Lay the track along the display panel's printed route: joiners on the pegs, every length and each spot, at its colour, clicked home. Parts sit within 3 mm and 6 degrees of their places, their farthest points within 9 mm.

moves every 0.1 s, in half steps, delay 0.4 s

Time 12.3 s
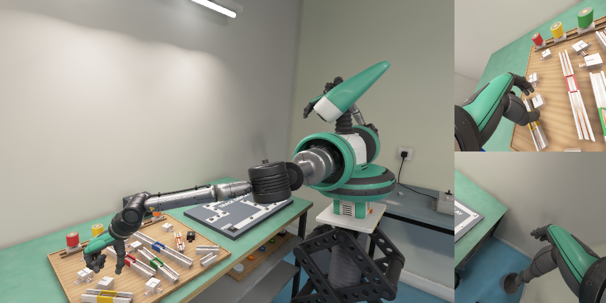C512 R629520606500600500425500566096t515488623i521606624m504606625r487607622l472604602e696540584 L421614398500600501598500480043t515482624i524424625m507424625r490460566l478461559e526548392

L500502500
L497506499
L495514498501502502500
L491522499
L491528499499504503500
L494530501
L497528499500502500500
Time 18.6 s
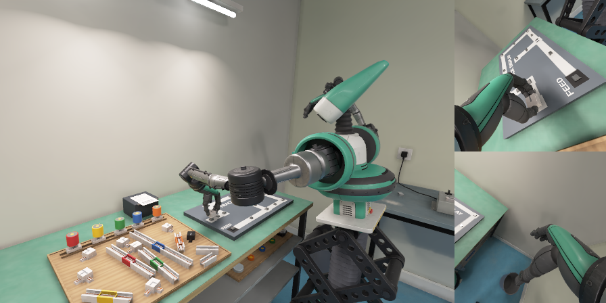C512 R629520606500600500425500566096t515488623i521606624m504606625r487607622l472604602e696540584 L487617493501600501432502427023t515472624i523433625m506433625r490457556l478458551e514557410

L500518500
L499524498500498500500
L499530498
L499534498
L498540496t505468487
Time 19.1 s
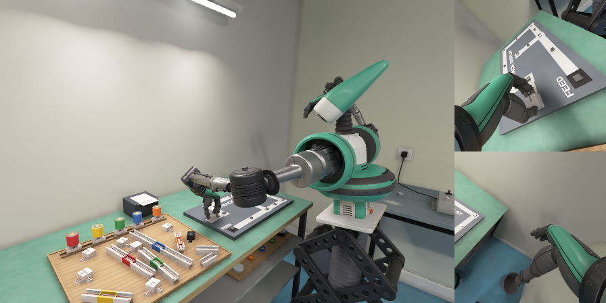C512 R629520606500600500425500566096t515488623i521606624m504606625r487607622l472604602e696540584 L487620493501600502438502422023t514472624i523433625m506433625r490457556l478458551e515557408

L498540494
L498536494
L498524494
L498510494
L498508494
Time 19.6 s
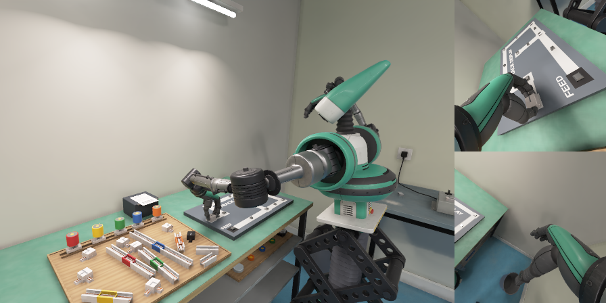C512 R630520606499600500425499566096t515488623i521606624m504606625r487607622l472604602e696540584 L487622493500600503439503421023t514473624i523435624m506434623r490457556l478458551e515558408

hold
hold
hold
hold
Lt502483495i499508498m500508498
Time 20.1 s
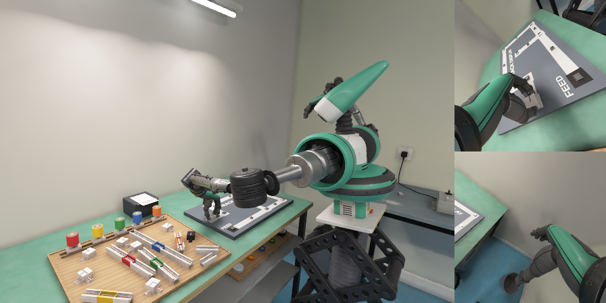C512 R629520606500600500425500566096t515488623i521606624m504606625r487607622l472604602e696540584 L487622493501600502439502421023t514472624i523434625m506434624r490457556l478458551e515558408

Lt500499500i500501500m500501500
Lt500501500i500499500m500499500
Lt500501500i500498500m500498500
Lt500501500i500498500m500498501
Lt500502500i500497500m500497501
Lt501508500i500492500m500491502r500501504l501502502
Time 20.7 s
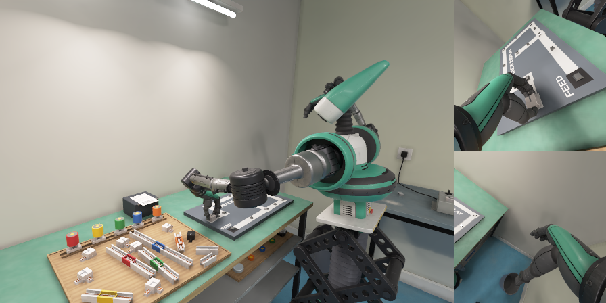C512 R629520606499600500425500566096t515488623i521606624m504606625r487607622l472604602e696540584 L487622493501600502439502421025t514474624i524433625m506433624r490457556l478458551e515558408

Li500491500m500488502l501503503
L499506498t501505500i500491500m501487503r500502507l500502505
Li499494500m501487504
Lm501487504r500499503l500500503
L500504500i500502501r500500502
L502502499i501505500m500488504r500500502l501500502
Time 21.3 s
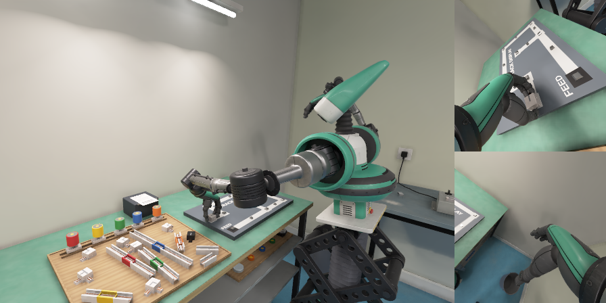C512 R629520606500600500425500566096t515488623i521606624m504606625r487607622l472604602e696540584 L487622492501600502439502421038t514480624i524425625m506430622r490458559l479460553e515558408

L503500501m500489504
L501498502t501499500i500501500m500498501r500501502l501500502
L500496500t501494500i499501500m500504499r500501500l500500501
L499484498t501488499i499503500m500511497r500500497l500499498
L497472493500496500500t501484497i499506499m500511497r500500497l501500497
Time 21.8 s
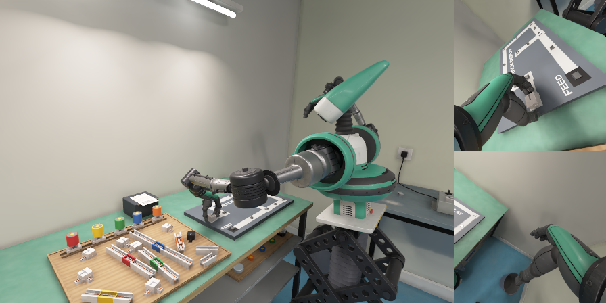C512 R629520606500600500425500566096t515488623i521606624m504606625r487607622l472604602e696540584 L487622492501600502439502421046t514482624i524422625m507421625r490459564l478461557e515558408

L491462484500490500500t500506500i500499500m500501500r500500501l500500501
L486456473500484500500r500500502l500500502
L479456461500478500500t499512502i501496501r500500502l500500502
L473462448500470500500m500499501r500500501
L469472439498464501500
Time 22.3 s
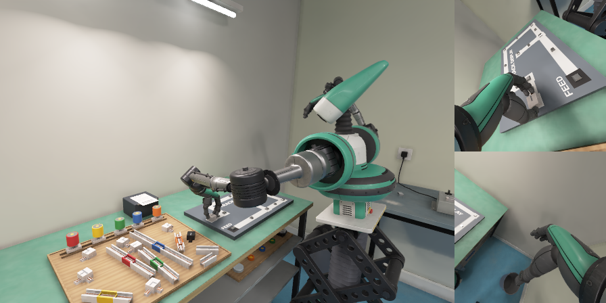C512 R629520606500600500425500566096t515488623i521606624m504606625r487607622l472604602e696540584 L486619492501600502439502420030t516471623i523427625m507427624r490460563l479461557e515557407

L465484434498460501500
L464494433500460500500
L464500433500460500500
L468508435500462500500
L471516443498466501500
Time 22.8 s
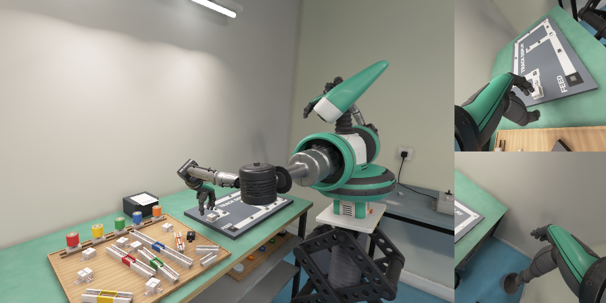C512 R629520606500600500425500566096t515488623i521606624m504606625r487607622l472604602e696540584 L481609481500600502458501409044t515482624i524424626m507424625r490460566l478461559e521551398

L475522452498474501500
L480524465500480500500
L488524477500486500500
L494518487
L498508496
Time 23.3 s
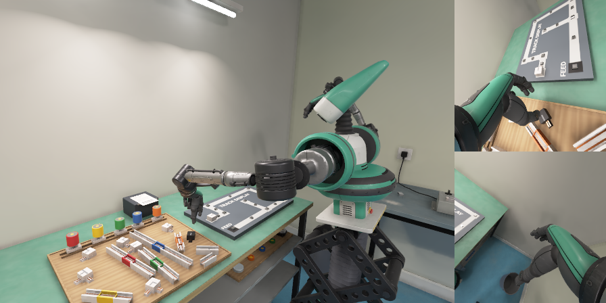C512 R629520606500600500425500566096t515488623i521606624m504606625r487607622l472604602e696540584 L472610465500600501491501400044t515482624i524424626m507424625r490460566l479461559e530545389

hold
hold
L500500500
hold
L500502500
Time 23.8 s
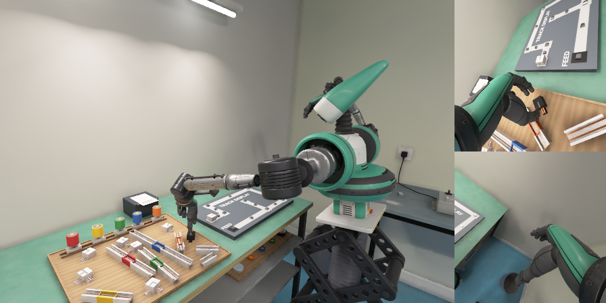C512 R629520606500600500425500566096t515488623i521606624m504606625r487607622l472604602e696540584 L469615460500600501501501400044t515482624i524424626m507424625r490460566l479461559e531544388

L500504500
L501510502
L499520503
L499528503
L498532501
L500532500t500498500i500501500m500501500
L500526500i500502500
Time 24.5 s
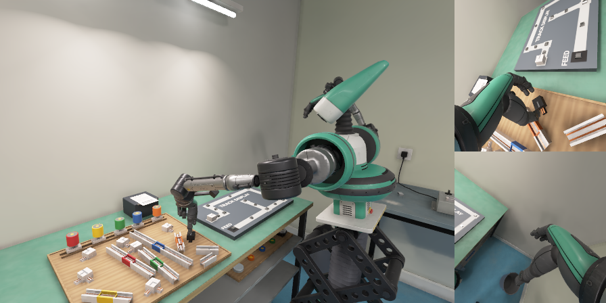C512 R629520606500600500425500566096t515488623i521606624m504606625r487607622l472604602e696540584 L469616460499600501501501400044t515482624i524424626m507424625r490460566l479461559e531544388

L500516500t500499500m500501500
L500506500
hold
Lt500498500i500504500m500503500
Lt500492500i500509500m500509500
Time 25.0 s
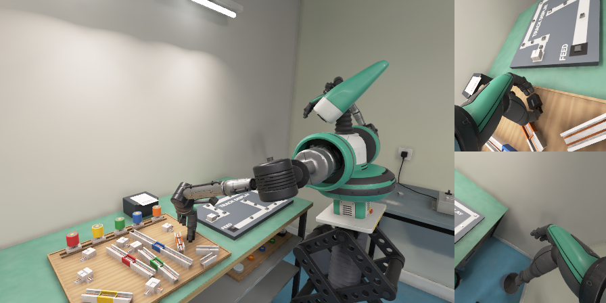C512 R629520606500600500425500566096t515488623i521606624m504606625r487607622l472604602e696540584 L469623460500600501501501400041t515481624i524425626m507425625r490460566l479461559e529546390

Lt500497500i500503500m500503500
Lt501490498i499504499m500504498r500500499
Lt502477494i498510497m499508496r500500497l500500498
Lt504466488i498516495m499515494l501500497
Lt504465487i498517495r500500497
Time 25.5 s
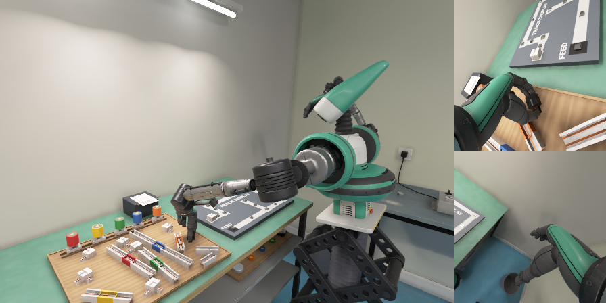C512 R629520606500600500425500566096t515488623i521606624m504606625r487607622l472604602e696540584 L469624460499600501501501400033t515478625i524430626m507430626r490460566l479461559e529546390

Lt504464487i498517495m499516495r500500497l501499497
Lt504463486i498517495
Lr500500497l500499498
Lr500499497l500500498
hold
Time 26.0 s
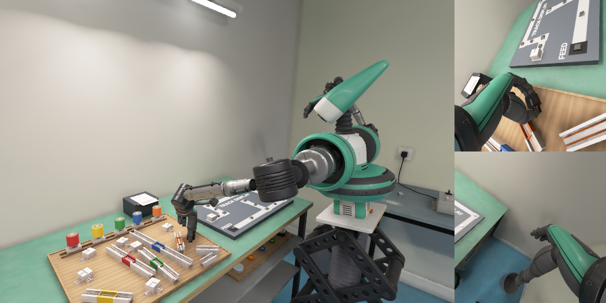C512 R629520606500600500425500566096t515488623i521606624m504606625r487607622l472604602e696540584 L469624460500600501501501400031t514477624i523432625m506431624r490460563l479461556e529546390

L500500500500498500500m500514495r500499497l500499498
L500496500
L500488504500494500500
L503478507500486500500t505466487i498518495m500516494r500499499l500499499
L506468515500476500500e517494484
L511466521500468500500e523492482
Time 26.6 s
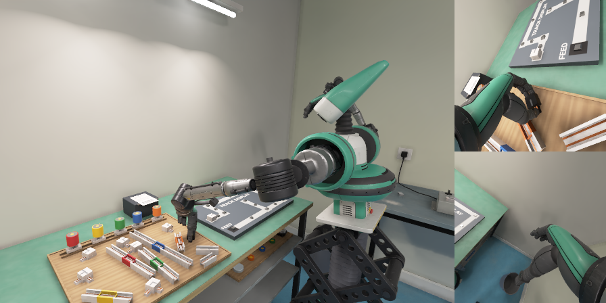C512 R629520606500600500425500566096t515488623i521606624m504606625r487607622l472604602e696540584 L469624460500600501501501400030t514478625i523432625m506432624r490459558l479460553e529546390

L514470527500458500500t505468487r499499499e522484484
L516480528499448498500t504470489i499516495m499515495e519476488
L518488527497440499500t504472490i499515495m499513495e514480492
L521492528500438500500t504473491i498514496
L524496526500438500500t504475492i498513496m498512495
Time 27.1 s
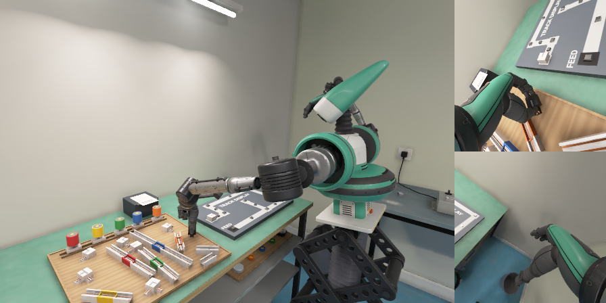C512 R629520606500600500425500566096t515488623i521606624m504606625r487607622l472604602e696540584 L470618463499600501517501401024t514472624i523434625m507434624r490458556l478458551e532544387

L527500521500438500500t503476492i498512496
L526498519500436500500t503477492m499510496
L527500517500436500500t503477493i498511497
L528498514500436500500t503476492
L532498513500436500500t503474492i499513496m500512496
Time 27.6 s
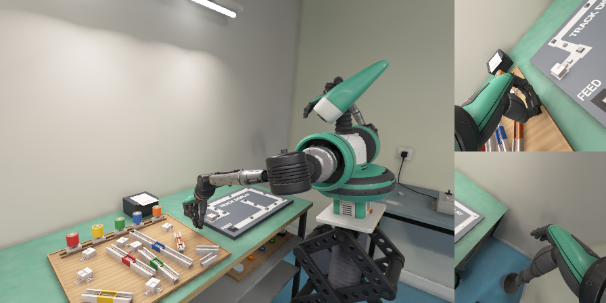C512 R629520606500600500425500566096t515488623i521606624m504606625r487607622l472604602e696540584 L475615470501600500561499421024t514473624i524435625m507434625r489457556l478458551e535540385

L535498511500436500500
L538500508500438500500
L539500505500438500500
L543500503500438500500t503476492i498512496m499511495
L545500503499438498500
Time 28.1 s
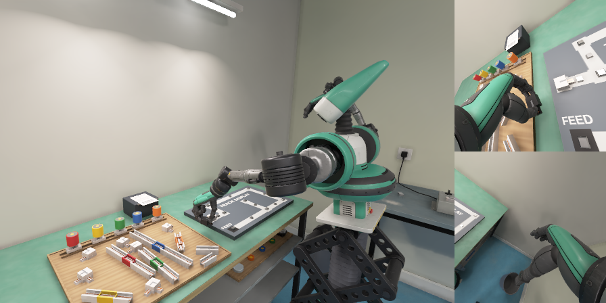C512 R629520606500600500425500566096t515488623i521606624m504606625r487607622l472604602e696540584 L483615474501600500593499464024t514473624i523434625m506434625r489457556l478458551e532542387

L548500501499438498500t503478493i498511497m499510496
L550502500499438498500
L552502499499438498500t503476492m499511496
L549502498499444498500e470532552
L543502499499452498500e475520543
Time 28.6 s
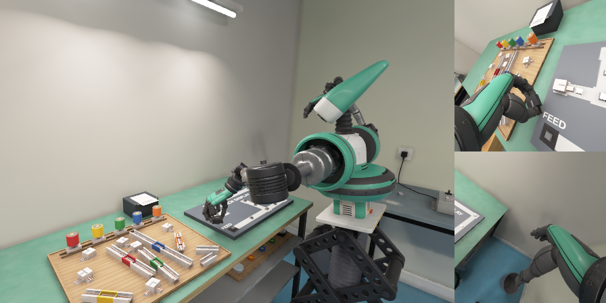C512 R629520606500600500425500566096t515488623i521606624m504606625r487607622l472604602e696540584 L493615475500600502598499518024t514473624i524435625m507434625r489457556l478458551e524550394

L536504498498462496500e479502537
L528510499498470496500e480490530
L519512498499478498500e486488523
L511512500499488498500e492496517
L506508498499494498500
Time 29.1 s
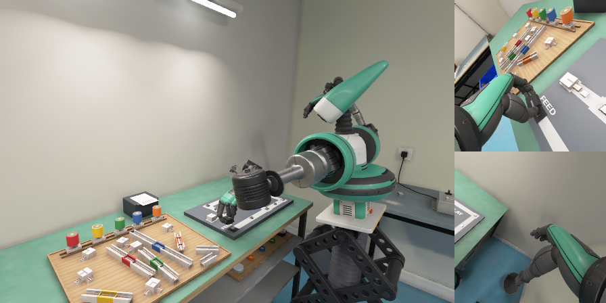C512 R629520606500600500425500566096t515488623i521606624m504606625r487607622l472604602e696540584 L505615475500600503578498563024t514473624i524434625m506434625r489457556l478458551e516558405

L502504499
hold
hold
L502506499504500500500
L504512498509498501500
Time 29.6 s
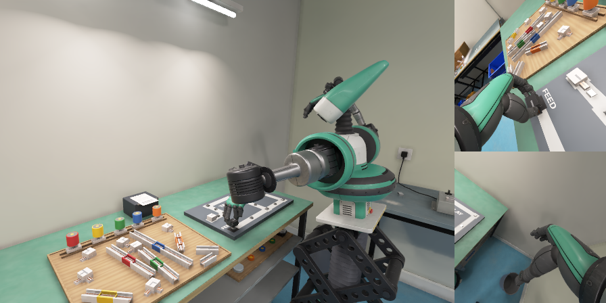C512 R629520606500600500425500566096t515488623i521606624m504606625r487607622l472604602e696540584 L509618475501600502566498575024t514473624i524434625m506434625r489457556l478458551e513557410

L504516498509498501500
L500514500
L499516498
L500518500
L500522500
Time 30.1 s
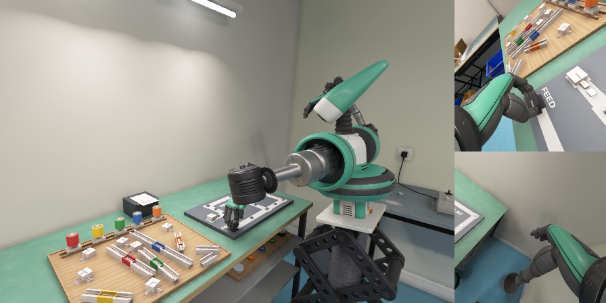C512 R629520606500600500425500566096t515488623i521606624m504606625r487607622l472604602e696540584 L510619475501600506565495575024t514473624i524434625m506434625r489457556l478458551e514557409

L500526500i498512496
L499534498
L499540498t504474492i498513496m499512496
L501542497t504471490i498515495m499514495
L501538497t505467487i498517494m499516493
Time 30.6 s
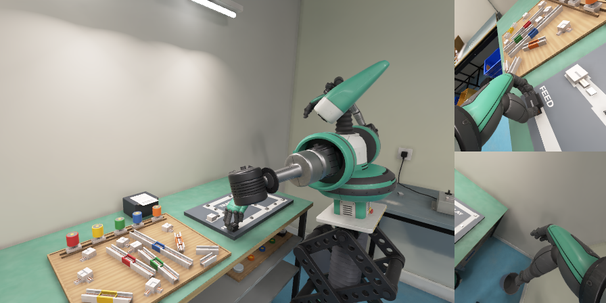C512 R629520606499600500425500566096t515488623i521606624m504606625r487607622l472604602e696540584 L510622475500600508565494576024t514473624i524434625m506434625r489457556l478458551e515557409

L499526498t505466487i498518494
L499512498
L499510498494500501500
L502510499t505467487
R500498500 L502510499t505469488i498516495m500515494
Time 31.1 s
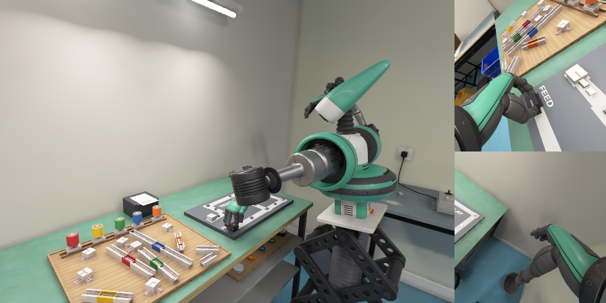C512 R630520606499600500425500566096t515488623i521606624m504606625r487607622l472604602e696540584 L510622475500599510565492575024t514472624i523434625m506433625r489457556l478458551e515557407

Lt504470489i498515495m500514495
Lt504471490
Lt502485496i499508498m499507498
Lt499500500i500501500m499500500
Lt500501500i500499500m500499500
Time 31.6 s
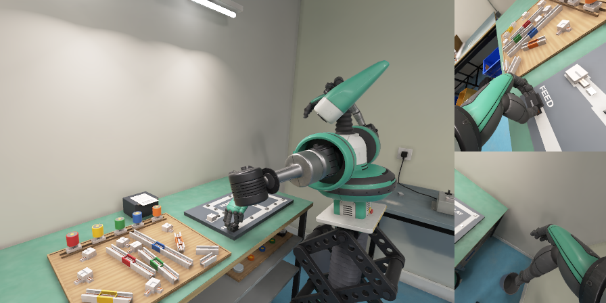C512 R629520606499600500425500566096t515488623i521606624m504606625r487607622l472604602e696540584 L510622475500600509565493575024t514473624i524434625m506434625r489457556l478458551e515557408

Lt500502500i500498500m500499500
Lt500502500i500498500m500498500
Lt500503500i500498500m500498500
Lt501509501i500493500m500492500r500500503l501502502
Lt501510501i500494500m500494500r500501504l500501503
Lt502510501r500502507l501502506
Lt502509501l500500504
L500508500t502508501r500500504l500500502
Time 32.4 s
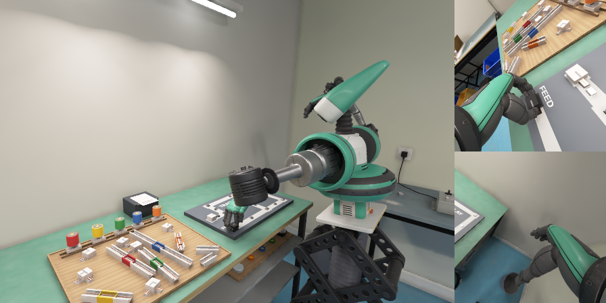C512 R629520606500600500425500566096t515488623i521606624m504606625r487607622l472604602e696540584 L510622475500600508565494575030t514475623i524430626m506430625r489457556l478458551e515557408

L501506502r500500502l500500502
L501502502t502505501r500500502
L501500502
L500492500t500501501i500499500m500499500r500500502l501500501
L502490499t500499501
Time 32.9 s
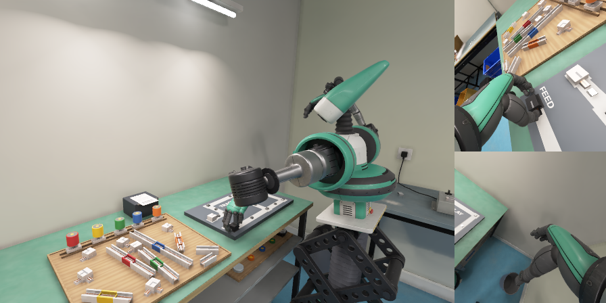C512 R629520606500600500425500566096t515488623i521606624m504606625r487607622l472604602e696540584 L510622474500600508565493575042t515482624i524425626m506425625r490459563l478460557e515557408

L499484498t499497500
L497476497t499496499l500501501
L490468491
L481464482500498500500
L466466467498494501500
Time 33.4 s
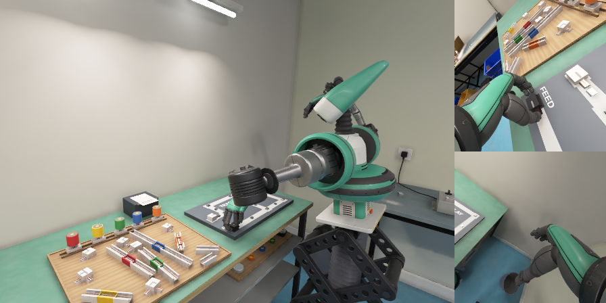C512 R629520606500600500425500566096t515488623i521606624m504606625r487607622l472604602e696540584 L510621475500600507565494575047t516486625i524424626m506424625r490459566l479460559e515557408

L452472453498492501500
L438482437498492501500
L429492426497490499500
L423498418497488499500
L422500414498488501500
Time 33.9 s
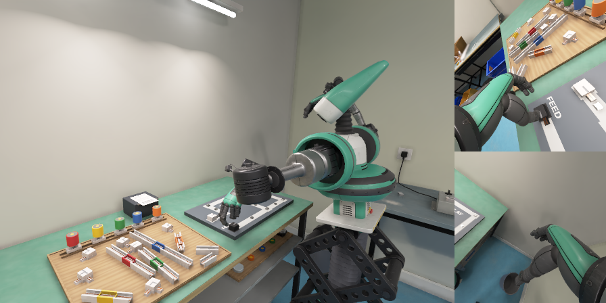C512 R629520606500600500425500566096t515488623i521606624m504606625r487607622l472604602e696540584 L505613470500600507564495577044t515482624i524424626m506424625r490459566l478461560e517554404

L424498411498490501500
L427498407496490502500
L429500406496490502500e532492473
L431500406498490501500
L433500405498490501500
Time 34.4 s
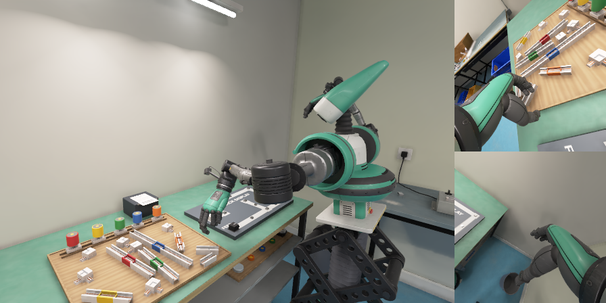C512 R629520606500600500425500566096t515488623i521606624m504606625r487607622l472604602e696540584 L486612450500600505557496582044t515482624i524424626m506424625r490459566l478461560e527547391

L436500403496490502500
L438500402496490502500
L442498401498490501500
L448500405498490501500
L455502415498490501500
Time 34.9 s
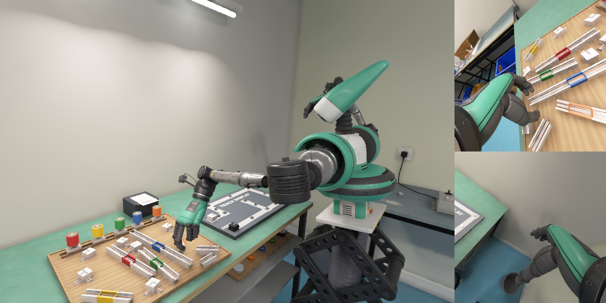C512 R629520606500600500425500566096t515488623i521606624m504606625r487607622l472604602e696540584 L468612426500600503549498587044t515482624i524424626m506424625r490459566l478461560e536544384

L464508431496492502500
L473514448
L483516466
L492512482
L497508493500498500500
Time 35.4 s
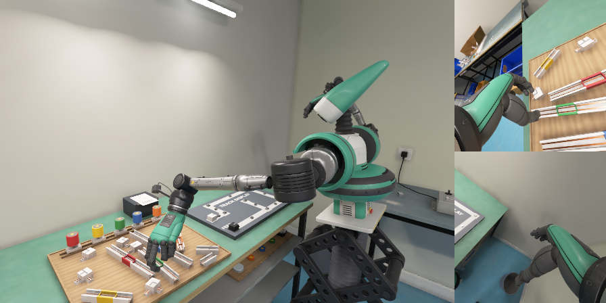C512 R629520606500600500425500566096t515488623i521606624m504606625r487607622l472604602e696540584 L455612403500600502542499591044t515482624i524424626m506424625r490459566l478461560e538543383

hold
hold
hold
L501504502
L501510502
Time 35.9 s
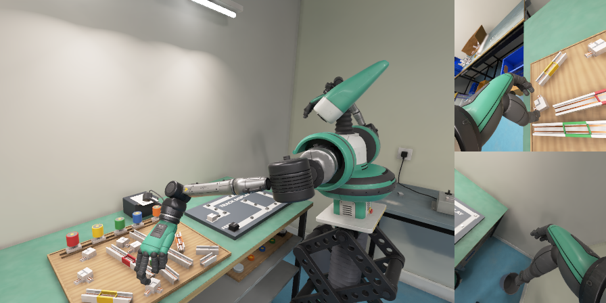C512 R629520606500600500425500566096t515488623i521606624m504606625r487607622l472604602e696540584 L451615396499600501540500592044t515482624i524424626m506424625r490459566l478461560e537543384

L498520505
L498526505
L498532505
L501532502t500498500i500502500m500502500
L500524500t500496500i500503500r500500499
L502514499t500499500i500501500r500501500
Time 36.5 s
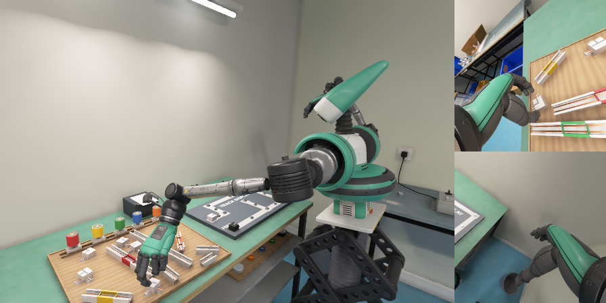C512 R629520606500600500425500566096t515488623i521606624m504606625r487607622l472604602e696540584 L451617397499600501540500592044t515482624i524424626m506424625r490459566l478461560e536544384

L500506500
Lt500501500
Lt500498500i500503500m500503500
Lt500492500i500509500m500508500
Lt500497500i500503500m500502500
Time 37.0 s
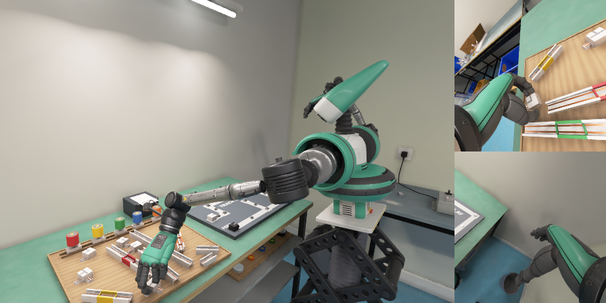C512 R629520606500600500425500566096t515488623i521606624m504606625r487607622l472604602e696540584 L451624397499600501540500592039t515480624i524426626m506426625r490460566l478461560e534545385

L501502502t501491499i499506499m500504499r500499498l501500499
Lt502479494i499511497m500510496r500500497l501500497
Lt503468488i498517495m500516494
Lt503469488i498518495m499516494r500500497l501500497
Lm499516494r500500497l501499497
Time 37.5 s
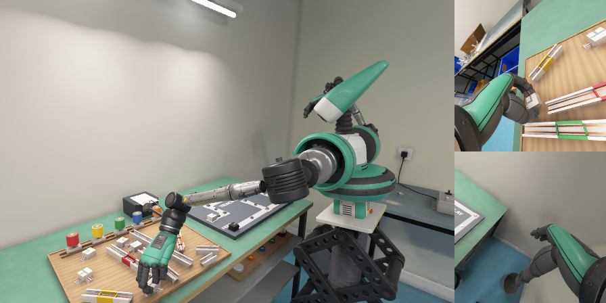C512 R629520606500600500425500566096t515488623i521606624m504606625r487607622l472604602e696540584 L451624397499600500540500592030t515476624i524431626m506431625r490460566l478461560e534545385

Lt503470488r500500497
Lr500500497l500500498
Lt503469487r500499497l500500498
hold
hold
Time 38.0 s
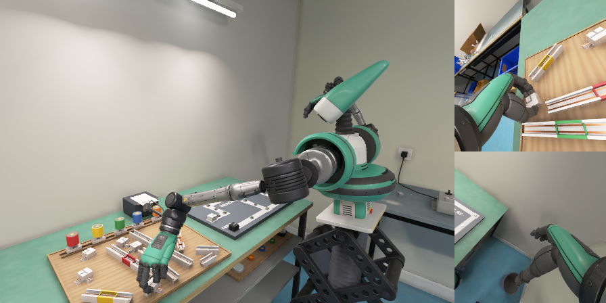C512 R629520606500600500425500566096t515488623i521606624m504606625r487607622l472604602e696540584 L451624397499600501540500592024t516471624i524433625m506433624r490460562l479461556e534545386

L500498500t503470488r500499498l500499499
L501492502
L502482506501504502500t503471488l500499499
L506472513501506502500t502472489i498516495m500514495r500499499l500499499
L510464524500512500500e515498489
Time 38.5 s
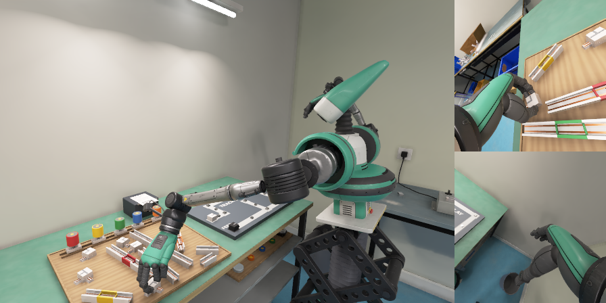C512 R629520606500600500425500566096t515488623i521606624m504606625r487607622l472604602e696540584 L451624398499600501540500592023t516471624i524433625m506433625r490459558l479460553e534545386

L516462537500518500500t502473490r500499499e519496488
L522468551500526500500i498515495r499499499e520494487
L530476563500532500500t503474490e522494486
L532484573500536500500
L535494576500538500500
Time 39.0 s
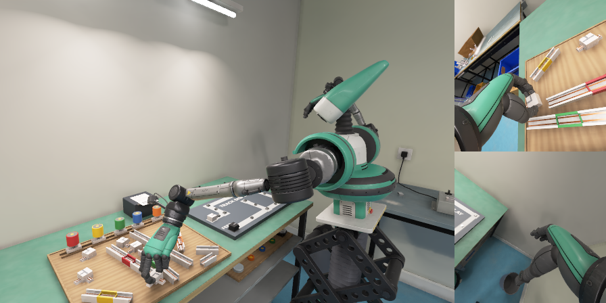C512 R629520606500600500425500566096t515488623i521606624m504606625r487607622l472604602e696540584 L453618401499600501545500589024t515471624i524433625m507433625r490458556l478459551e536544384

L537498580500538500500
L535500581500540500500
L535500581502540499500
L535500581502540499500
L537498580502538499500
